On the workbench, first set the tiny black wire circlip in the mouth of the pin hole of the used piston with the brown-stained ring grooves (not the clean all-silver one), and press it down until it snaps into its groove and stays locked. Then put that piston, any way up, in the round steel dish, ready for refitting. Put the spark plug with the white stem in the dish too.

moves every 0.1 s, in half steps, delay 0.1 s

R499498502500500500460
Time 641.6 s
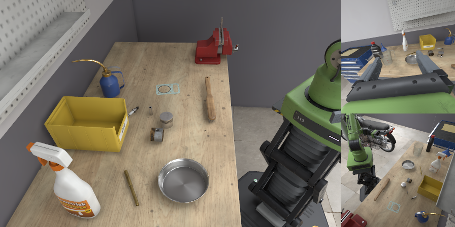C543 R585597337401507490490500600094e662543358

R485510511503506495460e496502495
R464530524511516488460e485502487
R442548538518528478500e460500473
R429564550520536470500e432498461
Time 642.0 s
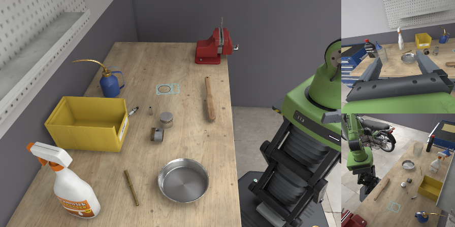C543 R580602341401513499498495600089e660544356

R423574566522540461460
R423582580523544453460
R430582590519546445466
R439582596510548439500
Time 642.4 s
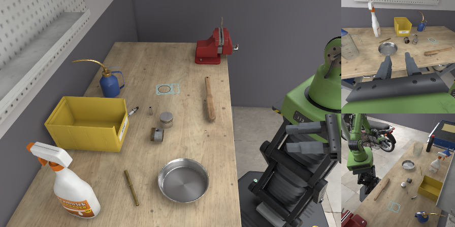C543 R563619356414539534525474593031e641543347

R449578596500546437500
R456570591491544436500
R459558584480540438500
R461550575469536442500
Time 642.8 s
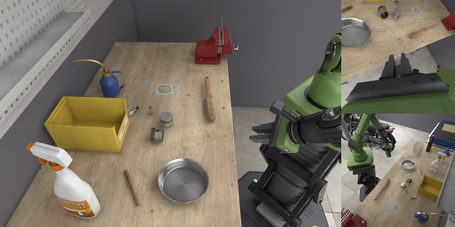C543 R552636375457571555539460583019e609538349

R461544568461534454500
R457538563457530463500
R452536559455524474500
R450536558454522485500
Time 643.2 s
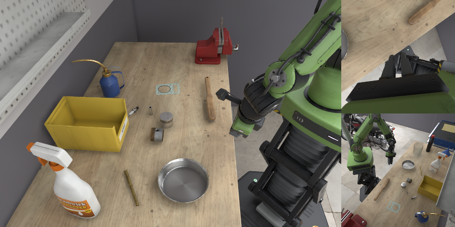C543 R543646389495593537547469583019e582535366

R450536558458518493500
R453534555464516499500
R460530550471512504500
R469522544477510506500
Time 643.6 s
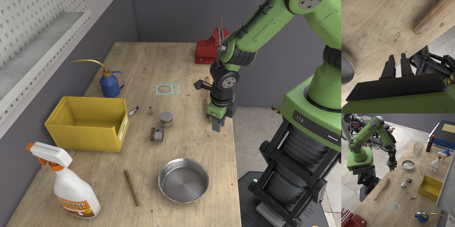C543 R532654401502600509557491582019e564539386

R482514529485506504500
R494504513
hold
hold
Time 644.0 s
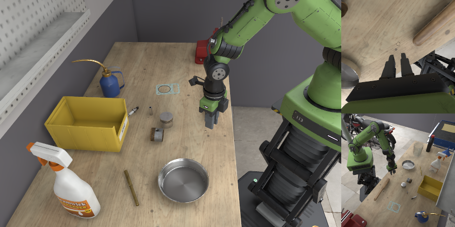C543 R528656406500600500559500581019e559542395

hold
hold
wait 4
R496514509
R488530518
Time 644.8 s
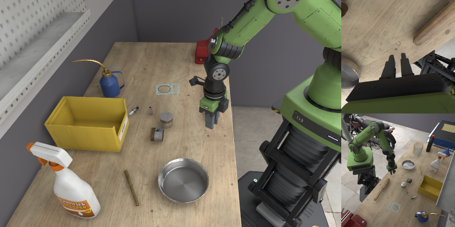C543 R528656406500600500559500581019e559542395

R481540524
R482542522
R490538515
R497528505
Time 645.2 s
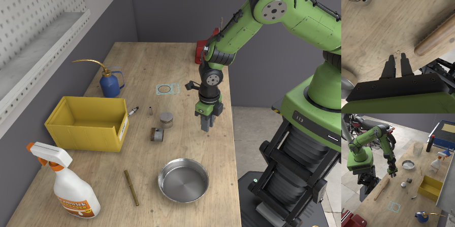C543 R525665410500600500559500581019e553549397

R502514501
hold
R502498501
hold
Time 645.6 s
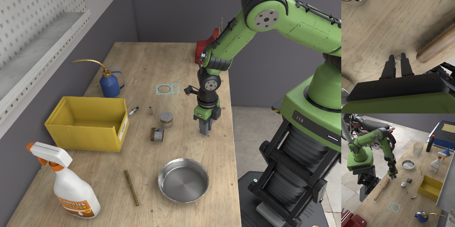C543 R524669411500600500559500581019e551553398

hold
R500500500
R499504502
R502506501
R502506501
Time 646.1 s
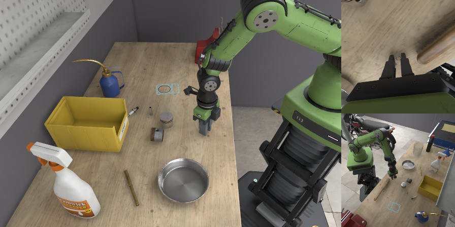C543 R524670411500600500559500581019e550553398

R502504501
R502498501
hold
hold
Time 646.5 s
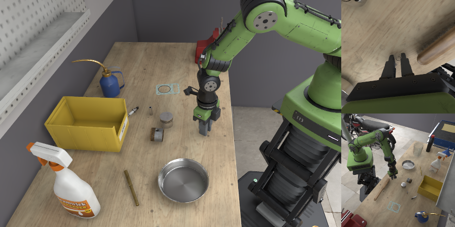C543 R524670411500600500559500581019e550554398

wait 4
R502500501499500502494
hold
hold
hold
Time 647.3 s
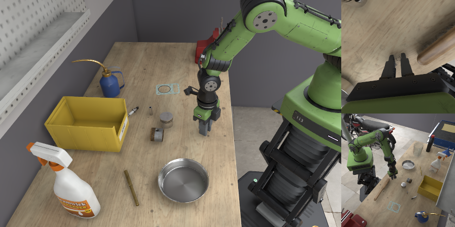C543 R524670411499600500559501580018e550554398

R501500498500500500500
hold
hold
hold
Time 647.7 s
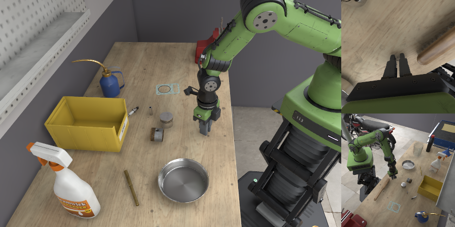C543 R524670411500600500559500580013e550554398

R502500501500502500500
R502500501500508500500
R502500501500516500500
R502500501500526500500
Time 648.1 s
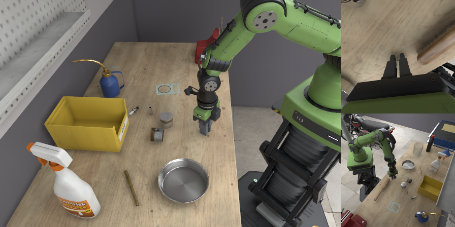C543 R524670411500600500562500579013e550554398

R502500501500534500500
R502500501500538500500
R502500501500538500500
R502500501500538500500
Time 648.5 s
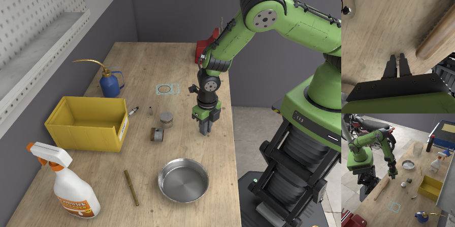C543 R524670411500600500578500562013e550554399

R502500501500538500500
R502500501500538500500
R502500501500538500500
R502500501500538500500
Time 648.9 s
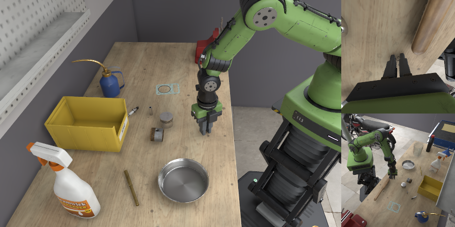C543 R524670411500600500593500538013e550553400

R502500501500536500500
R501500503500536500500
R501500503500538500500
R502500501500538500500
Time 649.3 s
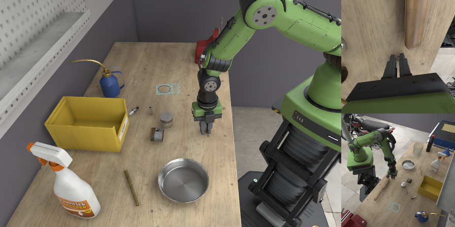C543 R524670411500600500599500514013e550553401

R502500501500538500500
R502500501502538501500
R502500501502536501500
R500500500500536500500
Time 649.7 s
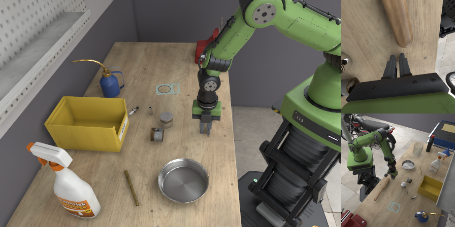C543 R524670411500600500598500481013e550553402

R500500500500538500500
R500500500500538500500
R502500501500536500500
R502500501500536500500
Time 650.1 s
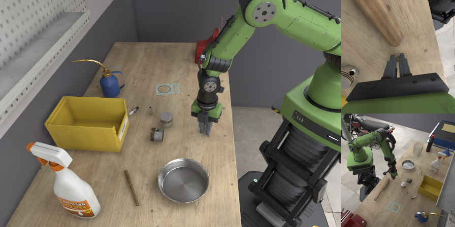C543 R524670411500600500591500458013e550552403

R502500501500538500500
R502500501500538500500
R502500501502536501500
R502500501502536501500
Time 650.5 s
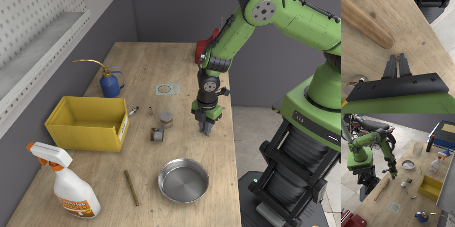C543 R524670411500600500573500431013e550552404

R502500501500538500500
R502500501500538500500
R502500501500536500500
R502500501500536500500
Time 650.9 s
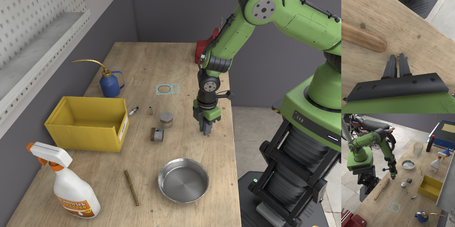C543 R524670411500600501551500414013e550552405

R499500502500538500500
R502500501500538500500
R502500501500536500500
R502500501502536501500
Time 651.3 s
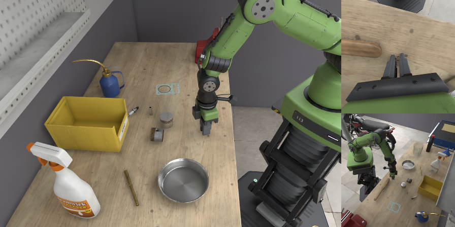C543 R524670411500600500524500403013e550552406

R502500501500538500500
R503500499500538500500
R502500501500536500500
R502500501500528500500
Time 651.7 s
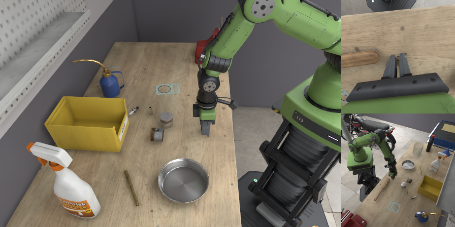C543 R524670411500600500500500400013e550552407

R501500503500520500500
R501500503500510500500
R502500501500504500500
hold
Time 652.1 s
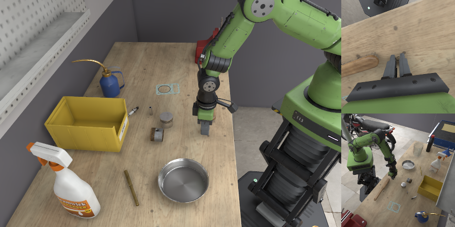C543 R524670411500600500480500402013e550552408

hold
R502500501500498500503
R502498501
R503494502500490500500
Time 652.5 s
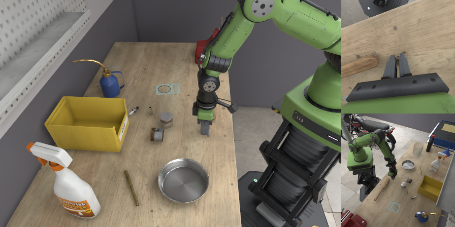C543 R524670411500600500479500402013e550552408

R502490501500482500484
R490490500500486500500
R479492502
R476498503
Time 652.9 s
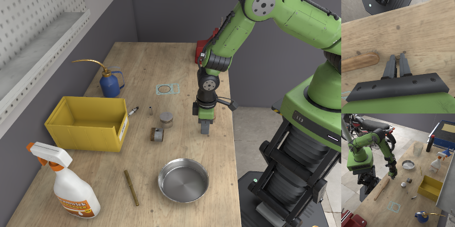C543 R523669411500600500488500401006e551551408

R476502503
R486502503
R496502502
R502502501
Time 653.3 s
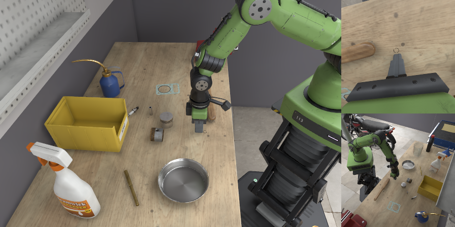C543 R518669411500600500488500401000e549554408

R503502499
hold
hold
hold
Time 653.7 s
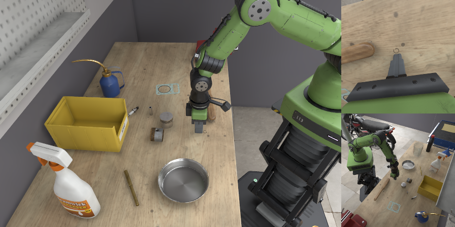C543 R518670411500600500488500401000e549554408

hold
R504498501
R509498501
R512498501
R511498498
R511498498
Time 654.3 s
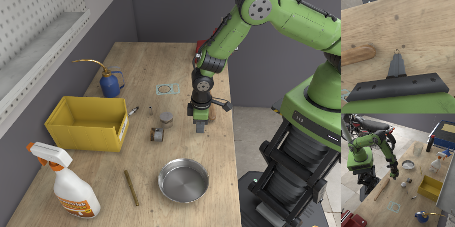C543 R519670411500600500488500401000e549554408

R510498500
R510498500
R510498500
R510498500
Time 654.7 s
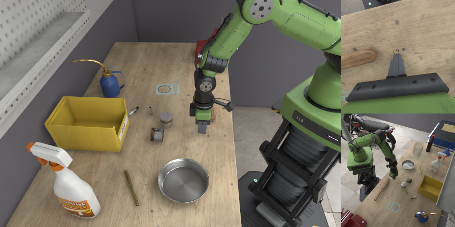C543 R521670411500600500488500401000e550553408

R512498501
R512498501
R510498500
R510498500
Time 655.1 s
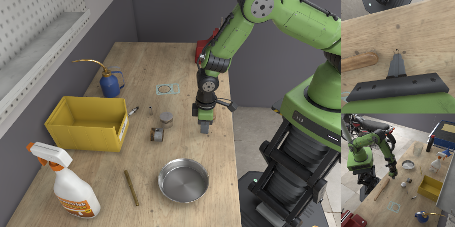C543 R523670411500600500488500401000e550552408

R510498500
R510498500
R512498501
R512498501
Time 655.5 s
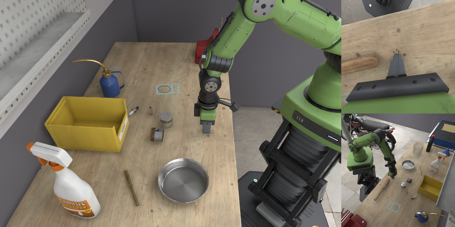C543 R525670410500600500488500401000e551552407

R510498500
R510498500
R510498500
R510498500
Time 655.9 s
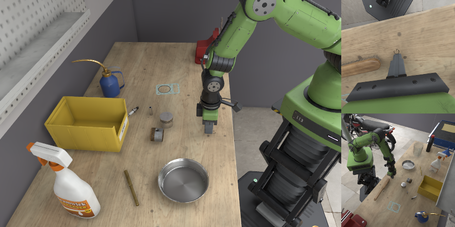C543 R527670410500600500488500401000e551551407

R510498500
R510498500
R512498501
R513498499
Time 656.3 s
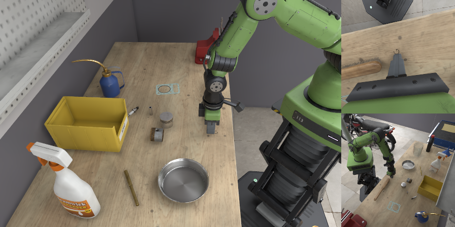C543 R529670410500600500488500401000e551550407

R513498499
R510498500
R510498500
R510498500
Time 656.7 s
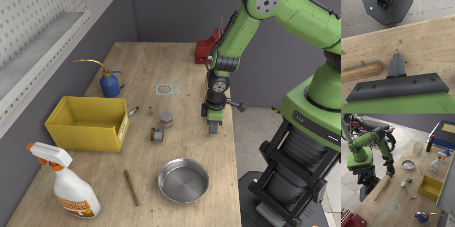C543 R531670410500600500488500401000e552550407

R510498500
R510498500
R510498500
R510498500
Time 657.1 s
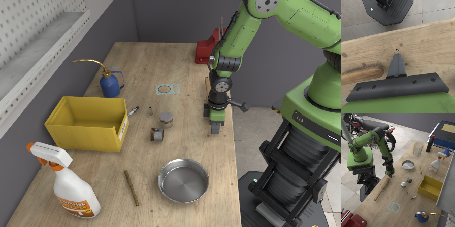C543 R533670410500600500488500401000e552549407

R510498500
R512498501
R512498501
R510498500
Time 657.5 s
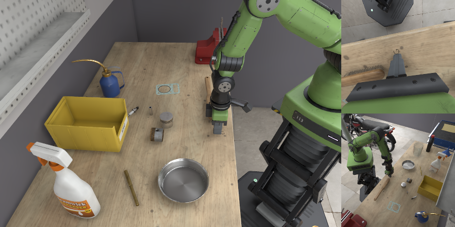C543 R535670409500600500488500401000e552549407

R510498500
R510498500
R510498500
R510498500
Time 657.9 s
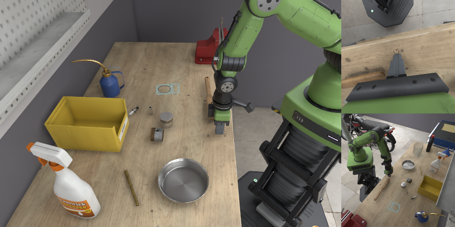C543 R537670409500600500488500401000e553548406

R510498500
R512498501
R512498501
R510498500
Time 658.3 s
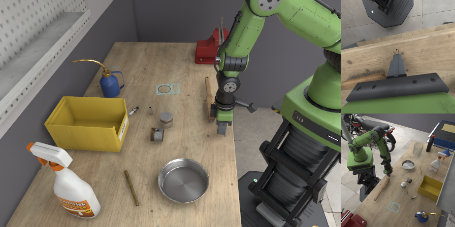C543 R539670409500600500488500401000e553548406

R510498500
R510498500
R510498500
R510498500
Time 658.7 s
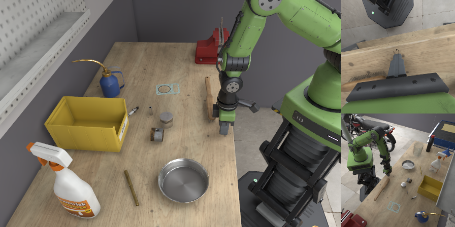C543 R541670409500600500488500401000e553548406

R509498501
R506498502
R504498501
hold
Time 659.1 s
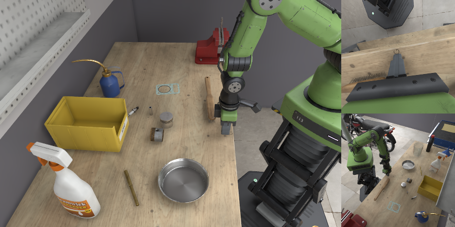C543 R542670409500600500488500401000e553547406

hold
R502498501
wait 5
R504498501
hold
R506498502
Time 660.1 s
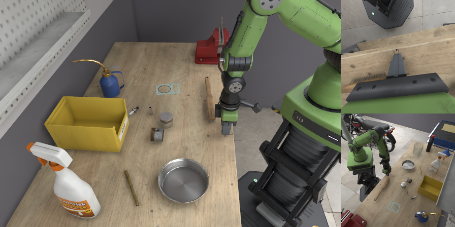C543 R542670408500600500488500401000e553547406

R507498500
R510498500
R510498500
R507498500
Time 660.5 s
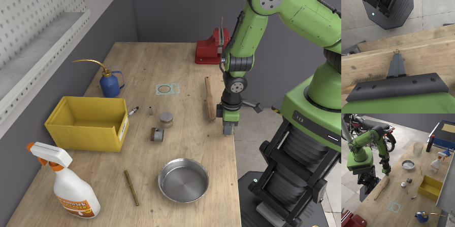C543 R544670408500600500488500401000e553547406

R504498501
R504498501
hold
hold
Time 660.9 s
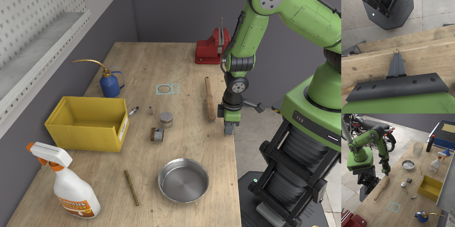C543 R545670408500600500488500401000e553547406

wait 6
R502492501
R504486501500500500519
R520488499
R538494497
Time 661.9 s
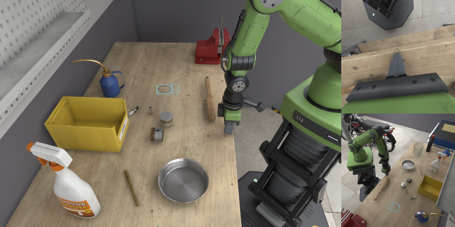C543 R545669408500600500488500401000e554546406

R541496497
R537498496
R524502497
R513506499
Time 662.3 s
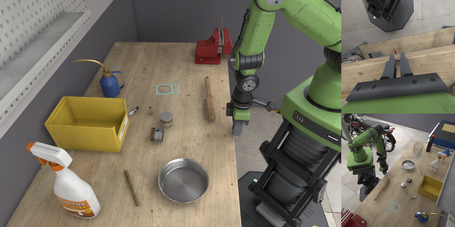C543 R552668408500600500488500401016e555545405

R506508502
R502508501
R499504502
R499500502
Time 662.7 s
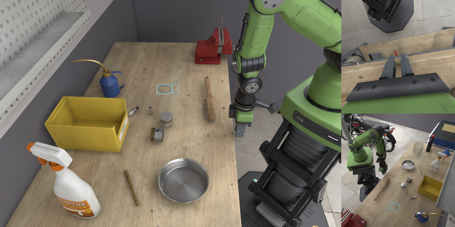C543 R554670407500600500488500401019e554546405

R498498503
R496498502
hold
hold
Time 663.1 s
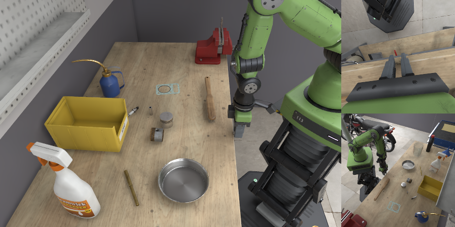C543 R553670407500600500488500401019e554547405

hold
hold
hold
R502498501500500500492
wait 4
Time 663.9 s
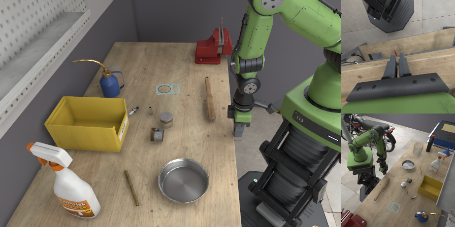C543 R553670407501600500488501401012e554547405

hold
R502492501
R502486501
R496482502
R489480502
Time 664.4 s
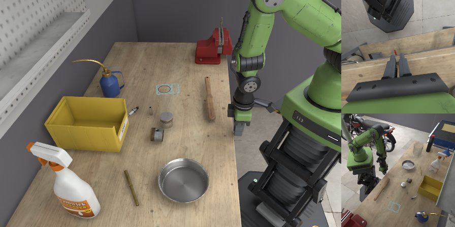C543 R553669407500600500488500401012e555545405

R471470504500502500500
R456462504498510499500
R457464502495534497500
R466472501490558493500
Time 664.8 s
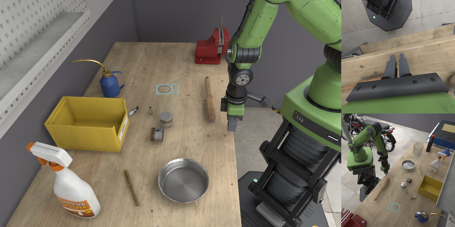C543 R545662408501600499482500402012e558541406

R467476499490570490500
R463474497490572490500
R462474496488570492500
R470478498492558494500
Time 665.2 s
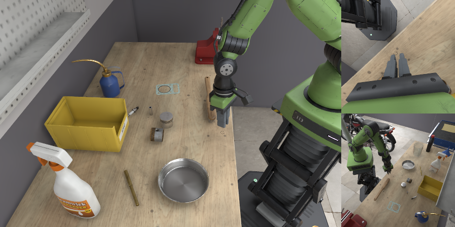C543 R537657407505599490435496424011e560539410

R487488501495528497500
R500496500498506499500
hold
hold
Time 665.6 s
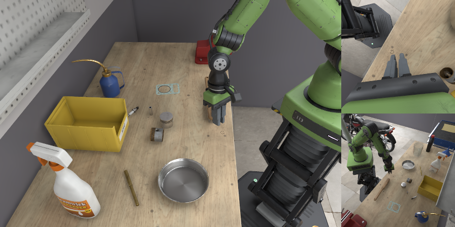C543 R534655407506599486422496438011e560539414

R502500501502494501489
R502504504502486501500
R502508504502476504500
R501510503504472505500
